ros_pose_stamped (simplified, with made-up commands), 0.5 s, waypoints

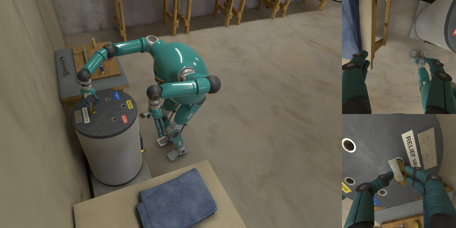R 646 -53 889, 2 -2 -100, 88 -47 2, 20, tips 0 -19 144, 12 19 146, -12 18 146. L 424 428 1029, 0 0 -100, 0 -100 0, 126, tips 0 75 145, 12 -74 147, -12 -74 147. Base. Camera 813 1166 2001, -38 -57 -73, -85 52 3
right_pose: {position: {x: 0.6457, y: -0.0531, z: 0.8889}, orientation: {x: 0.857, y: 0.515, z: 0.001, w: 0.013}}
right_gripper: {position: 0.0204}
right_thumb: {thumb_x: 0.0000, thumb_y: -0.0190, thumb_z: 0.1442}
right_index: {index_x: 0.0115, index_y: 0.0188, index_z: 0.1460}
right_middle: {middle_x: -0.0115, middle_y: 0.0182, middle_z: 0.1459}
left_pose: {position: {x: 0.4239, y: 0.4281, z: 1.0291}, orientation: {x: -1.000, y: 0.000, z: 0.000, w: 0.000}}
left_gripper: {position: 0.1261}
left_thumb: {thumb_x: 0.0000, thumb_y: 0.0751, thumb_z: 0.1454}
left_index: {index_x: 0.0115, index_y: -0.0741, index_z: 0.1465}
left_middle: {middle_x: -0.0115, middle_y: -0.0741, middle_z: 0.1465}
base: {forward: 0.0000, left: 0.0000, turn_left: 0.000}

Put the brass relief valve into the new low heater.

right_pose: {position: {x: 0.6460, y: -0.0522, z: 0.8772}, orientation: {x: 0.857, y: 0.515, z: 0.006, w: 0.008}}
right_gripper: {position: 0.0055}
right_thumb: {thumb_x: 0.0000, thumb_y: 0.0081, thumb_z: 0.1311}
right_index: {index_x: 0.0115, index_y: -0.0060, index_z: 0.1350}
right_middle: {middle_x: -0.0115, middle_y: -0.0054, middle_z: 0.1359}
left_pose: {position: {x: 0.4238, y: 0.4278, z: 1.0294}, orientation: {x: -1.000, y: 0.000, z: 0.000, w: 0.000}}
base: {forward: -0.0001, left: 0.0000, turn_left: 0.000}
